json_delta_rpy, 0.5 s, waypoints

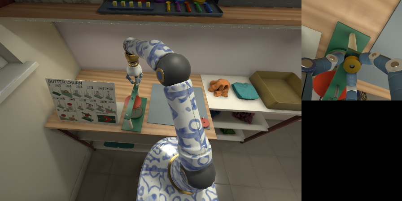R 536 291 194, 0 1 -100, -14 -99 -1, 30, tips 0 -23 146, 19 12 146, -20 11 146. Base. Camera 13 156 737, 58 4 -81, 7 -100 0

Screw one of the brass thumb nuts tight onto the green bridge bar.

{"arm": {"position": {"x": 0.6, "y": 0.2, "z": -0.7}, "rotation": {"roll": -0.2, "pitch": 0.1, "yaw": 61.6}, "grip": 0.24, "thumb": {"thumb_x": 0.0, "thumb_y": -2.1, "thumb_z": 0.0}, "index": {"index_x": 3.0, "index_y": 1.0, "index_z": 0.0}, "middle": {"middle_x": -1.7, "middle_y": 1.2, "middle_z": -0.1}}}
